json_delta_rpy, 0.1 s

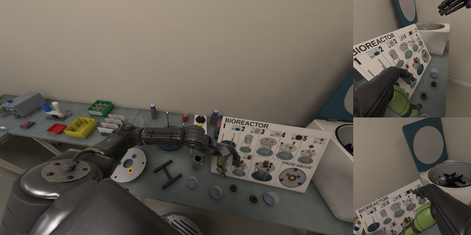R 420 -308 1140, 29 77 -58, 93 -36 -1, 96, tips 15 -12 123, 21 106 124, 4 106 125, -13 107 122, -28 104 102. L 370 -45 959, -23 -48 -85, -90 44 0, 59, tips 15 -10 124, 24 -84 125, 6 -84 125, -10 -40 66, -22 -39 60. Base. Head 30 44. Camera 93 39 1431, 63 36 -69, 50 -87 0

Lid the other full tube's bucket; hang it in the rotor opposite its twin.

{"left": {"position": {"x": -10.3, "y": 10.9, "z": -18.2}, "rotation": {"roll": 0.1, "pitch": -0.3, "yaw": -0.9}}}
